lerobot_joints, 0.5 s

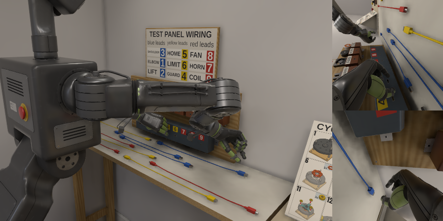R joints 90 38 -118 90 32 -77 57, 585 -329 66, 2 -70 -71, 100 3 0, 15, tips 15 26 124, 15 68 125, 6 44 75, -10 40 66, -21 39 60. L joints 78 40 -105 101 17 -23 6, 568 70 65, 76 2 -65, -4 100 -2, 20, tips 16 -20 125, 16 -67 126, 6 -44 74, -10 -40 67, -21 -39 60. Torso joints 410. Base. Camera -290 -762 509, 70 66 -27, 69 -72 1
{"right_j1.pos": 89.7, "right_j2.pos": 37.6, "right_j3.pos": -118.3, "right_j4.pos": 90.1, "right_j5.pos": 32.3, "right_j6.pos": -77.3, "right_j7.pos": 57.2, "right_grip.pos": 15, "right_thumb_x.pos": 14.9, "right_thumb_y.pos": 26.0, "right_thumb_z.pos": 123.9, "right_index_x.pos": 15.3, "right_index_y.pos": 67.9, "right_index_z.pos": 125.2, "right_middle_x.pos": 6.2, "right_middle_y.pos": 43.6, "right_middle_z.pos": 74.7, "right_ring_x.pos": -9.8, "right_ring_y.pos": 40.3, "right_ring_z.pos": 66.4, "right_little_x.pos": -21.4, "right_little_y.pos": 39.1, "right_little_z.pos": 60.0, "left_j1.pos": 77.6, "left_j2.pos": 40.3, "left_j3.pos": -104.8, "left_j4.pos": 101.1, "left_j5.pos": 16.9, "left_j6.pos": -22.5, "left_j7.pos": 6.0, "left_grip.pos": 21, "left_thumb_x.pos": 15.5, "left_thumb_y.pos": -19.7, "left_thumb_z.pos": 124.6, "left_index_x.pos": 15.5, "left_index_y.pos": -66.8, "left_index_z.pos": 125.9, "left_middle_x.pos": 6.0, "left_middle_y.pos": -43.5, "left_middle_z.pos": 74.3, "left_ring_x.pos": -10.0, "left_ring_y.pos": -39.8, "left_ring_z.pos": 66.5, "left_little_x.pos": -21.3, "left_little_y.pos": -38.9, "left_little_z.pos": 59.6, "t1.pos": 410.2, "forward.pos": 0.0, "left.pos": 0.0, "turn_left.pos": 0.0}

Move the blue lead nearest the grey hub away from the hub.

{"right_j1.pos": 89.3, "right_j2.pos": 37.5, "right_j3.pos": -118.2, "right_j4.pos": 89.2, "right_j5.pos": 32.2, "right_j6.pos": -76.6, "right_j7.pos": 57.0, "right_grip.pos": 16, "right_thumb_x.pos": 14.7, "right_thumb_y.pos": 25.7, "right_thumb_z.pos": 123.9, "right_index_x.pos": 15.1, "right_index_y.pos": 68.3, "right_index_z.pos": 125.3, "right_middle_x.pos": 6.1, "right_middle_y.pos": 43.5, "right_middle_z.pos": 74.7, "right_ring_x.pos": -9.9, "right_ring_y.pos": 40.4, "right_ring_z.pos": 65.5, "right_little_x.pos": -20.7, "right_little_y.pos": 39.1, "right_little_z.pos": 59.2, "left_j1.pos": 77.5, "left_j2.pos": 39.7, "left_j3.pos": -105.4, "left_j4.pos": 99.6, "left_j5.pos": 16.5, "left_j6.pos": -20.8, "left_j7.pos": 5.0, "left_grip.pos": 6, "left_thumb_x.pos": 15.1, "left_thumb_y.pos": -30.1, "left_thumb_z.pos": 124.7, "left_index_x.pos": 15.6, "left_index_y.pos": -56.4, "left_index_z.pos": 126.0, "left_middle_x.pos": 6.1, "left_middle_y.pos": -43.9, "left_middle_z.pos": 74.6, "left_ring_x.pos": -10.0, "left_ring_y.pos": -39.7, "left_ring_z.pos": 66.5, "left_little_x.pos": -21.5, "left_little_y.pos": -39.0, "left_little_z.pos": 59.6, "t1.pos": 410.3, "forward.pos": 0.1, "left.pos": 0.0, "turn_left.pos": 0.0}
